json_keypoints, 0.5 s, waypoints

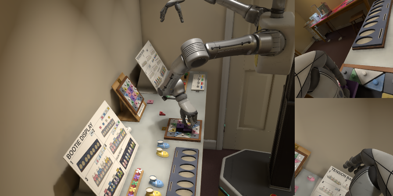R 625 -11 518, 5 0 -100, 100 0 5, 104, tips 9 -10 133, 25 112 135, 7 113 135, -11 113 131. L 440 385 40, -4 4 -100, 81 -59 -6, 0, tips 18 -38 122, 19 -62 124, 7 -47 75, -11 -45 66. Camera 195 1583 880, 32 -82 -47, -94 -33 -6
{"right": {"points": [618.6, -11.2, 637.8, 563.1, -11.2, 514.7, 686.7, -11.0, 521.3], "thumb": [8.8, -9.9, 133.1], "index": [24.9, 112.2, 134.9], "middle": [6.5, 112.7, 135.3], "ring": [-11.4, 113.1, 131.3]}, "left": {"points": [445.1, 380.7, 160.2, 448.2, 379.2, 39.8, 431.7, 391.2, 40.9], "thumb": [17.6, -38.1, 122.3], "index": [18.8, -62.1, 123.8], "middle": [7.2, -47.3, 74.8], "ring": [-10.6, -44.5, 66.3]}}

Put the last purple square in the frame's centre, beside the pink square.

{"right": {"points": [618.3, -10.7, 638.2, 562.9, -10.8, 515.0, 686.4, -10.7, 521.6]}, "left": {"points": [447.0, 382.5, 154.6, 449.5, 380.3, 34.3, 433.5, 392.4, 35.4], "thumb": [17.7, -40.1, 121.7], "index": [19.0, -60.3, 123.1], "middle": [7.2, -47.4, 75.2], "ring": [-10.6, -44.5, 66.8]}}
